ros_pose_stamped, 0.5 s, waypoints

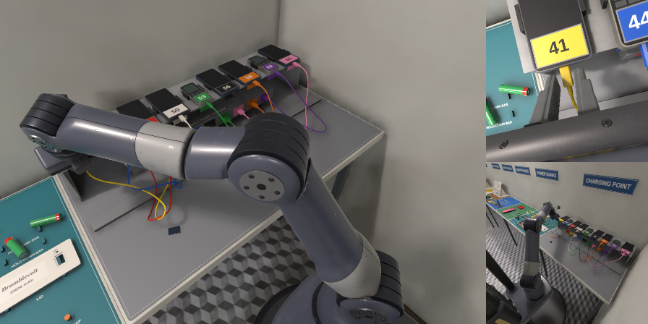R 632 299 135, 52 -1 -85, -3 -100 0, 20. Base. Camera 59 309 597, 52 -44 -73, -66 -75 -2
pose: {position: {x: 0.6318, y: 0.2994, z: 0.1345}, orientation: {x: 0.962, y: -0.017, z: 0.272, w: 0.003}}
gripper: {position: 0.0199}
base: {forward: 0.0000, left: 0.0000, turn_left: 0.000}

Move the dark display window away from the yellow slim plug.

pose: {position: {x: 0.5833, y: 0.3031, z: 0.1548}, orientation: {x: 0.970, y: 0.111, z: 0.215, w: 0.001}}
gripper: {position: 0.0329}
base: {forward: 0.0001, left: 0.0000, turn_left: -0.001}
